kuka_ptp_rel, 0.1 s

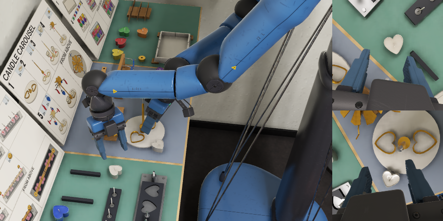R joints -52 16 72 -14 -75 72, 430 144 908, 32 4 -95, -30 -94 -14, 56. L joints 1 23 60 -10 -95 125, 524 260 903, -20 18 -96, 81 58 -6, 56. Torso joints 845. Base. Camera 296 1131 1954, 6 -71 -70, -99 -12 3

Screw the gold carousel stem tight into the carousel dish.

R: PTP_REL {A1 0.09, A2 -0.79, A3 1.10, A4 -0.45, A5 -0.13, A6 -2.49}
L: PTP_REL {A1 -0.05, A2 -0.04, A3 0.11, A4 -0.02, A5 -0.06, A6 0.04}
